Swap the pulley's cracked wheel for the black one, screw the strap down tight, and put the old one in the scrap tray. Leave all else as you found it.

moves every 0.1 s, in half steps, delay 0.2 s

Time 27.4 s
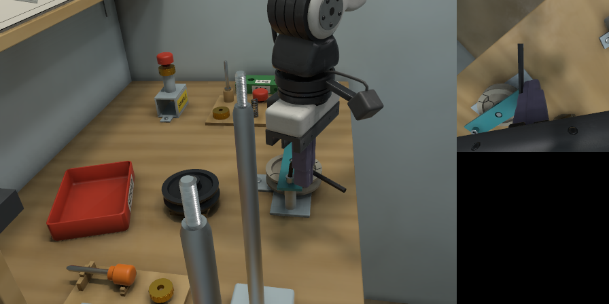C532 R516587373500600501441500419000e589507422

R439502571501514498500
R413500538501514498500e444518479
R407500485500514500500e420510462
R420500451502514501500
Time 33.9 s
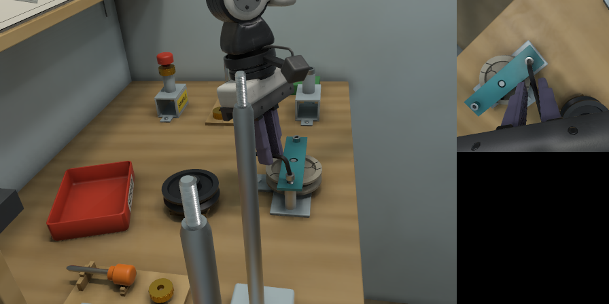C532 R505586386515598488437500422009e582519421

hold
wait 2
R503496499508500512500
R505490498518500521500
R505486498515500518500
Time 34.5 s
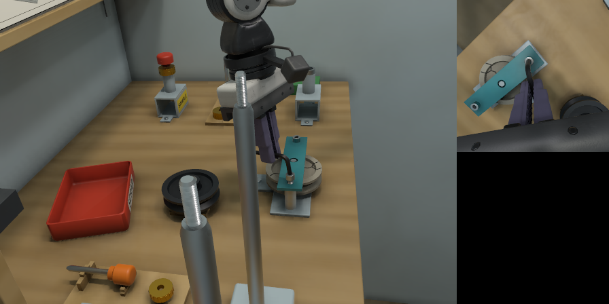C532 R505586386514598489437500422005e582519421

R503484499
R500482500500500500500
R500480500500494500500e501482496
R500484500499458502500e499492497
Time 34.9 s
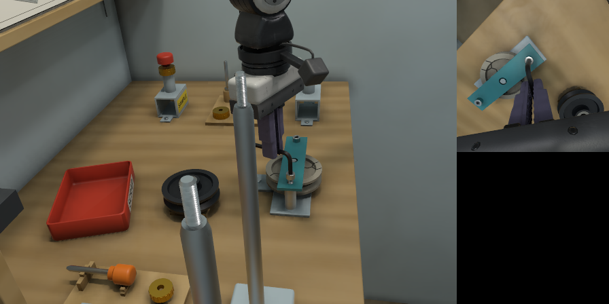C532 R505583386504600497437500422005e586515423

R500494500497418503500e499508502
R500500500495398502500
R500500500494394504500
R500500500496394505500e500520504
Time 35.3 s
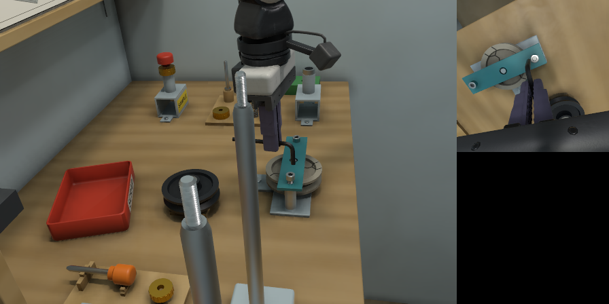C532 R505580386504600497470498405005e586514423

R500500500496392505500
R500500500497392503500e499512502
R500500500497394503500
R498500499496394505500e498508499
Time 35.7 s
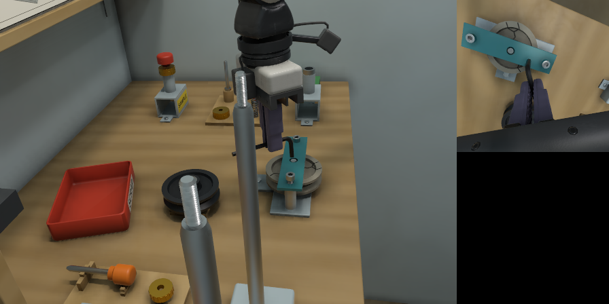C532 R505580386504600496544495410005e586519424

R501500498496392505500
R500500500496392505500e501514503
R500498500496392505500
R500500500497394503500e499512502
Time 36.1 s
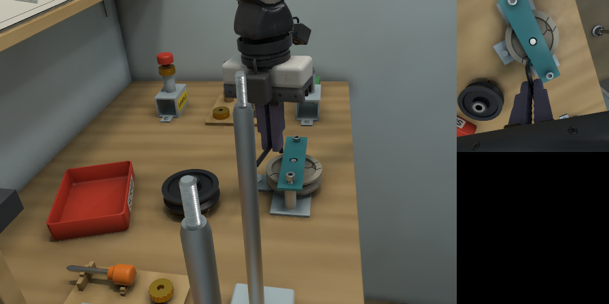C532 R505580386504600497594495465005e586522424

R500502500497394503500e498506499
R500500500496392505500
R501498503496396505500
R510492512499420504500e512500507
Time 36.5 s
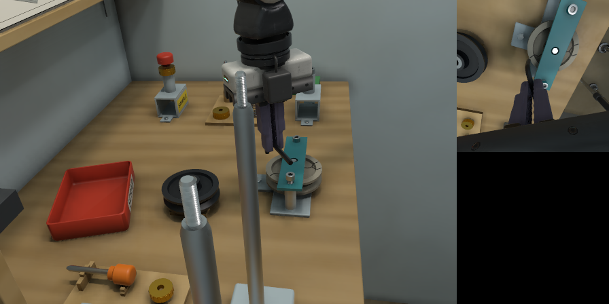C532 R505581386504600497592497539005e586524424

R523488525500446504500
R541486545500460504500
R554486563501462503500
R563492572501462503500e579502534
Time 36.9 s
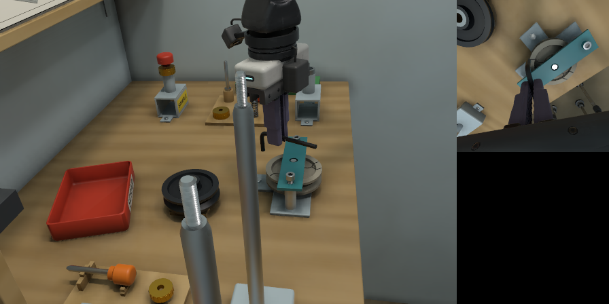C532 R508579389502600498560500580005e589525426

R565496573501462503500e581500530
R555502563501462503500e573502523
R542510548501464503500e556506515
R523512525502478501500e531506507
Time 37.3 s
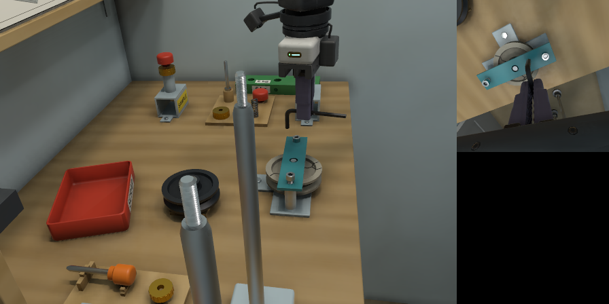C532 R521577404501600499536501593005e604525432

R507510509
hold
R498502499500500500500
R500500500
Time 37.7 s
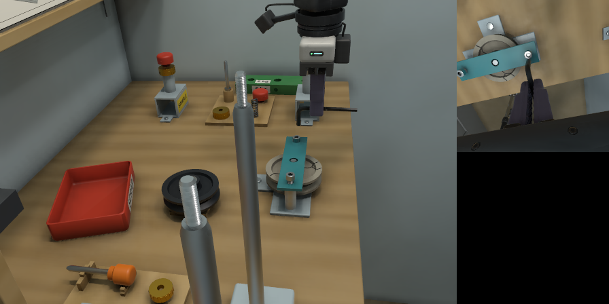C532 R525580408500600500524500597005e612527434

hold
R500502500
R497510501497498501500
R495518502496496500500
R495522502496496500500
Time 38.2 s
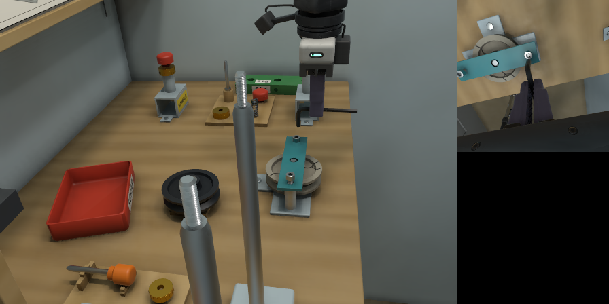C532 R525580408500600500524500597005e612527434

R497518501
R500510500
hold
hold
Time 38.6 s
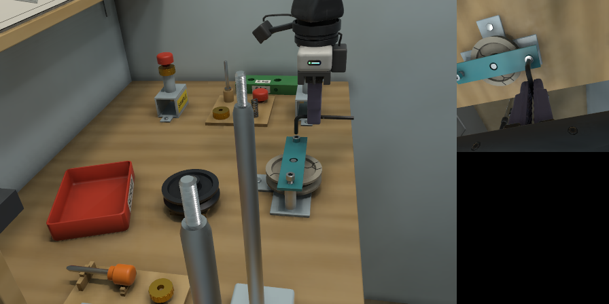C532 R524584409500600497521503598005e612530435

R501504498
R501506498500498500500
R502506501500494500500
R503504503500488500500
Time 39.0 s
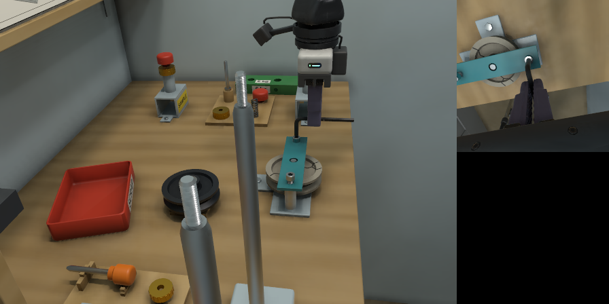C532 R524584409500600497521503598005e612530435

R502502505500486500500
R500502504500490500500
R497502501501504498500
R497502497501518498500
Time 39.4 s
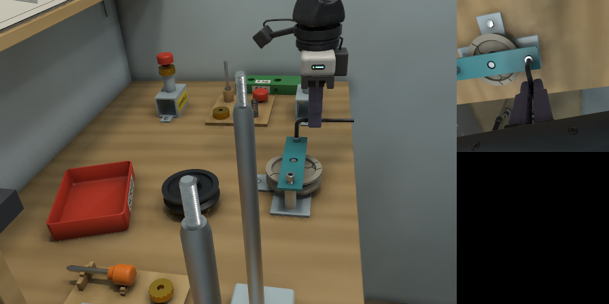C532 R525585409499600497514503599005e612531435

R496502492500526500500e498492499
R499502491500526500500
R500500496500512500500
R502500501500498500500
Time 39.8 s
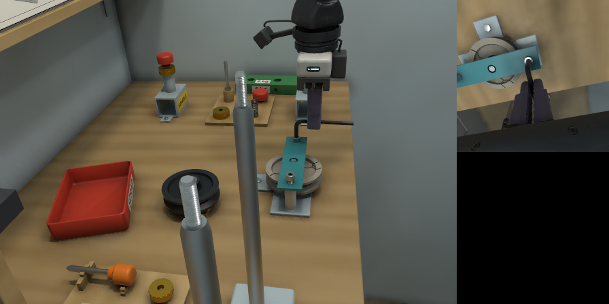C532 R524585408500600498526502597005e611531435

R501502503500486500500
R500502504500482500500
R501502503
R500502500500494500500
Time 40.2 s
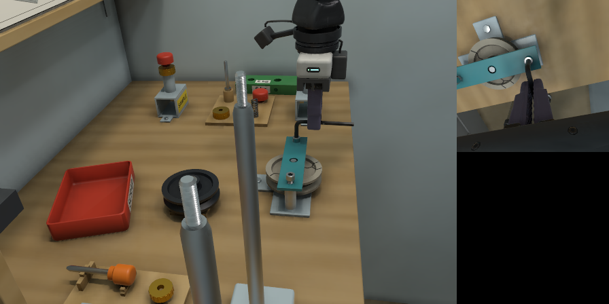C532 R524586409500600498523502597005e612531435

R500500500
hold
hold
R500500500500502500500
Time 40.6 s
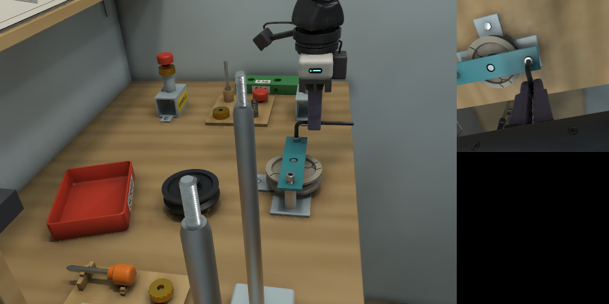C532 R524586409500600498519502598005e612531435

R500500500500504500516
hold
hold
hold
hold
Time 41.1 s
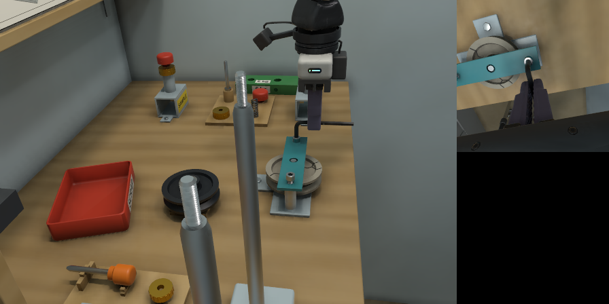C532 R524586409500600498521502598012e612531435

hold
R503498499
R514486497502500501500
R524474492504500500479
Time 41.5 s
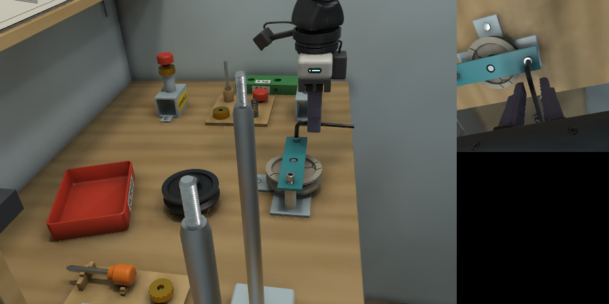C532 R524586409500600498521502598021e612531435

R513476481
R493490467
R477508464
R474520471
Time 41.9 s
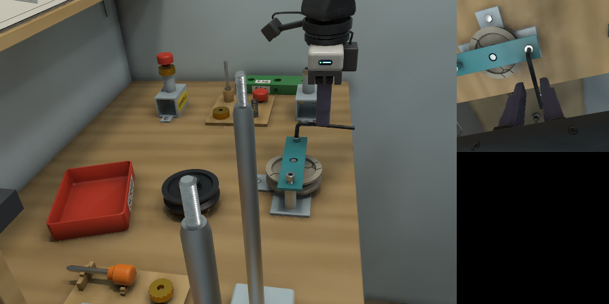C532 R527582406500600500521500598021e614529435

R488528487e486508497
R505528504500502500500
R520518522500514500500
R524508532500526500500
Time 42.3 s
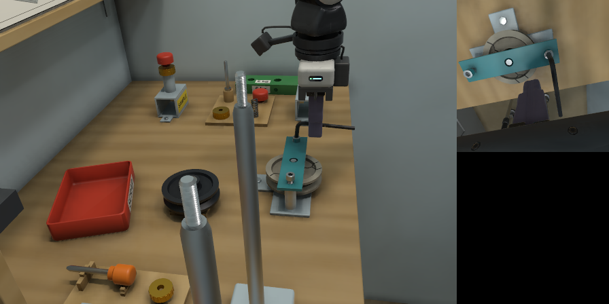C532 R524586401500600500521500598000e608530434

R521502548500532500500
R507500562500532500500
R479500575500534500500e498492499
R446500572500534500500
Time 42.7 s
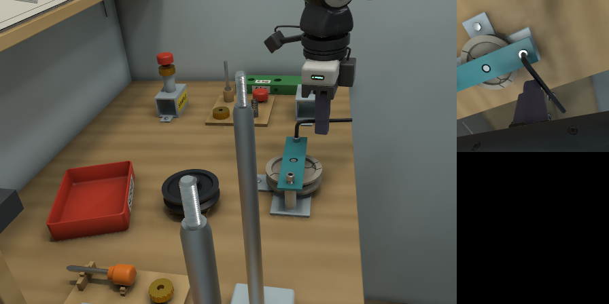C532 R528588409500600500538500593000e613531435

R416498542500532500500
R406500501500532500500
R419500453502532501500e414498472
R449500419502534501500e441494476
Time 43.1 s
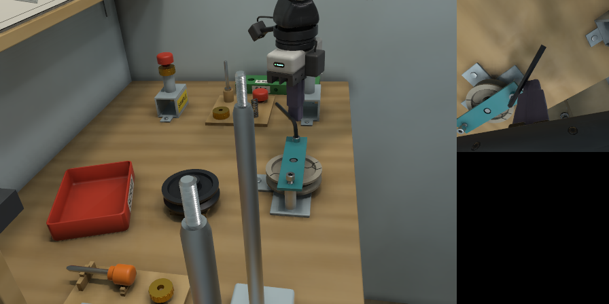C532 R516587420500600499558501581000e608531434

R497498405502532501500e479492492
R540500415500532500500e519496507
R576496449499532502500
R596502489498534499500
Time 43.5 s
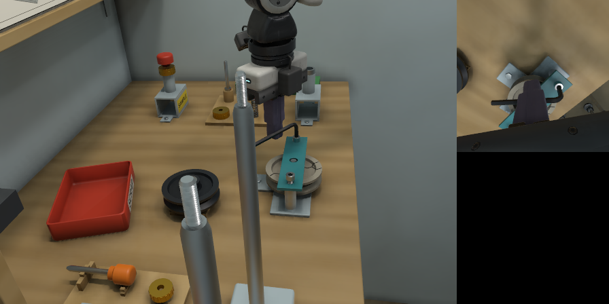C532 R509587405500600500576500565000e595531429

R583496539498534499500
R558498573498532499500e577500518
R513500592500532500500e535496509
R469500589501532498500e488498498
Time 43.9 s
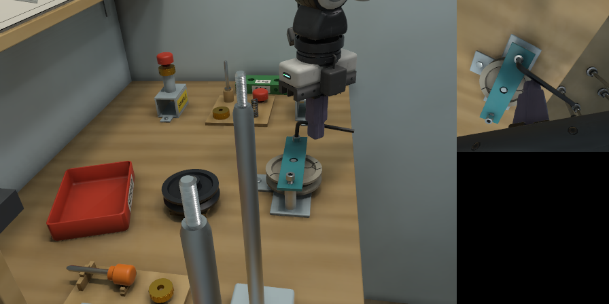C532 R526587406500600500589500546000e609530434

R429500559501532498500e443498487
R409504520500534500500e418500478
R410500471502532501500
R433498434502532501500
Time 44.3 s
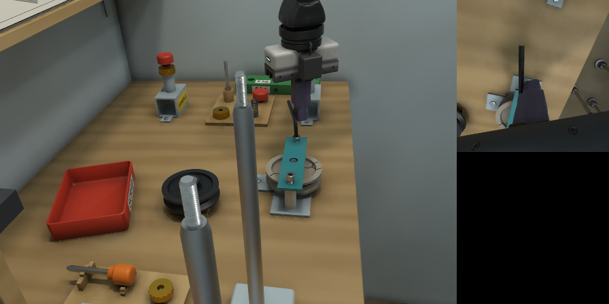C532 R518587420500600499597500524000e610530434

R476498410500532500500
R521498410500534500500e498496499
R566500433500532500500e541490515
R590498469500532500500
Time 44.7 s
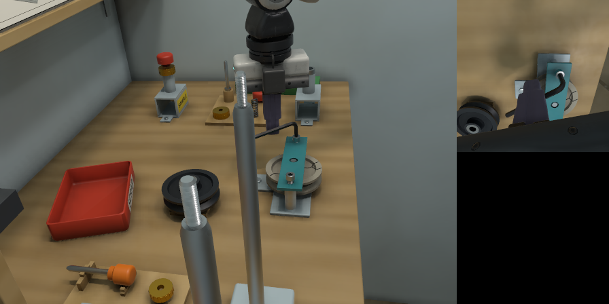C532 R508587407500600500600500501000e595530429

R591500519500534500500
R572498559498534499500
R532500586498532499500e555500514
R489500594498532499500e514496503
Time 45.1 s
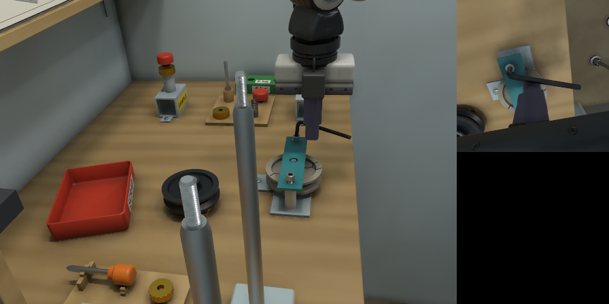C532 R524587404500600501597501477000e607529433

R445502573501532498500e459498491
R417504540501532498500e428502482
R407496491502532501500e414494474
R421498449502534501500e421500473
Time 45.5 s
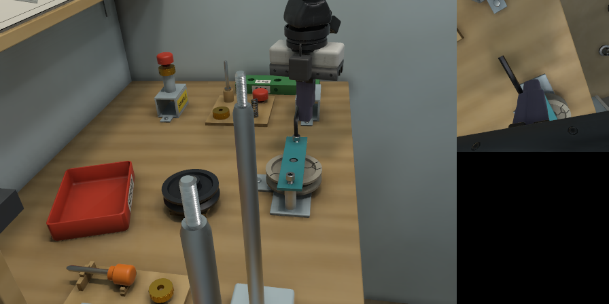C532 R520587420500600500590499456000e611530434

R457498416500534500500e444500479
R499498406500532500500e479496492
R548500422500532500500e528492510
R580498451499532502500
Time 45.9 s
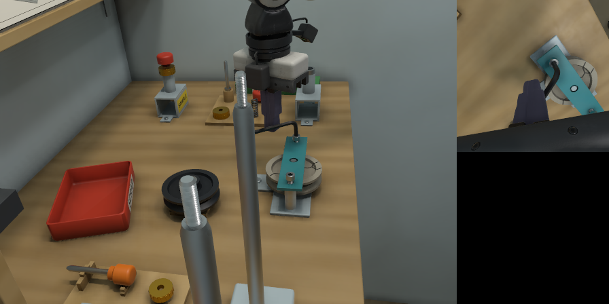C532 R507587409501600500576499435000e596529430

R594500501500534500500
R585498542500532500500
R553500577498532499500e567500516
R510500593498532499500e536498507
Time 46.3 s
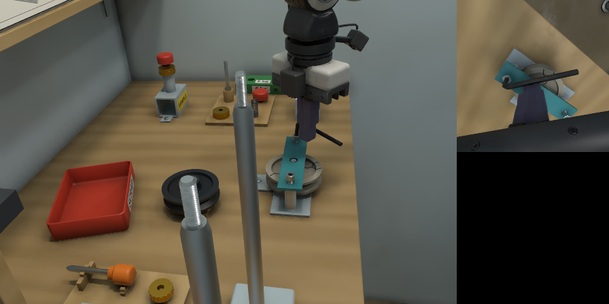C532 R523587403499600501559501420000e605528433

R461502583499534497500e482496496
R425502558501534498500e439500486
R409498511501532498500e415498477
R412500467502532501500e414498472
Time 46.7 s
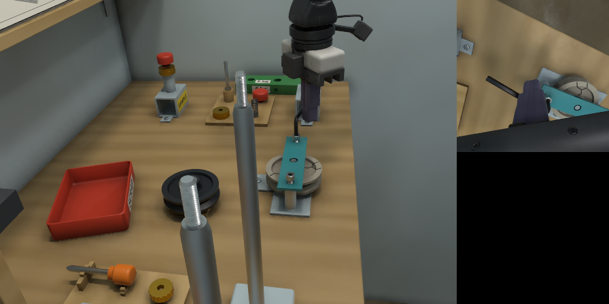C532 R522587419500600499539499408000e613529435

R442500427502532501500
R475500412502530501500
R496502437500520500500
R499500474
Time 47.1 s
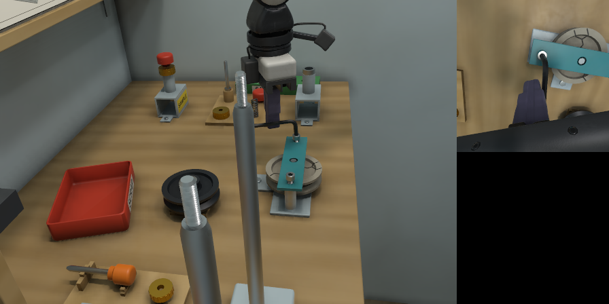C532 R507587411500600500517500401000e597528430

hold
hold
R534500476500512500500
R571500458500526500500e553490519
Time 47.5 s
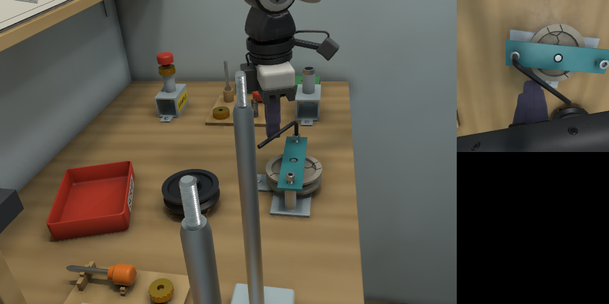C532 R507587405500600500511500401000e594528429

R595500480500532500500
R592498523500534500500
R565498567498534499500
R529500590498532499500e549500512
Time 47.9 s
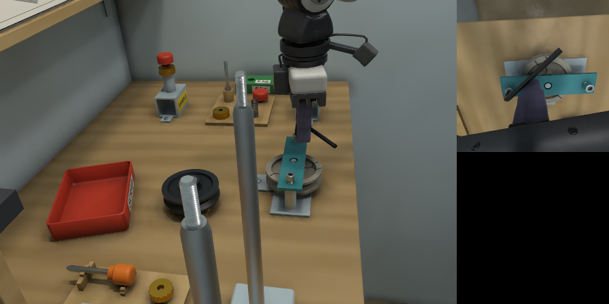C532 R521587401500600501494501400000e603527432

R479500590498532499500e502496501
R439502571500532500500e459496491
R412504529501532498500
R407500487503532499500
